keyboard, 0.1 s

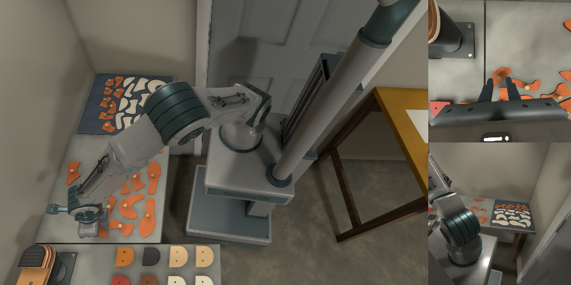R -314 831 206, -19 98 -3, -14 0 99, 28. Base. Camera 1687, 7 84 54, 100 -8 0

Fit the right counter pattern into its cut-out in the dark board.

-
